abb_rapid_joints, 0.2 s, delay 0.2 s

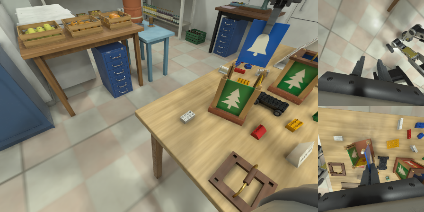R joints 121 54 -110 41 -82 107 -50, 476 -544 1109, 0 0 -100, 58 -82 0, 2. L joints 108 77 -96 114 -82 98 -14, 370 351 1002, 0 0 -100, -78 -63 0, 36. Torso joints 387. Base. Head -20 45. Camera 116 -28 1263, 67 -24 -71, -34 -94 0
T_ROB_R: MoveAbsJ [120.9,54.2,-110.3,41.2,-82.4,106.7,-50.2], vmax, fine, tool0;
T_ROB_R: g_MoveTo 2.3;
T_ROB_L: MoveAbsJ [107.7,77.5,-96.0,114.4,-81.7,98.3,-13.7], vmax, fine, tool0;
T_ROB_L: g_MoveTo 35.6;
Set_torso [387.4];
Set_base [0.0,0.0,0.0];
Set_head [-20.0,44.9];

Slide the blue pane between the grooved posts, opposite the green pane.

T_ROB_R: MoveAbsJ [118.9,57.0,-110.1,45.7,-82.2,103.9,-48.1], vmax, fine, tool0;
T_ROB_R: g_MoveTo 0.3;
Set_base [-0.3,0.1,0.0];
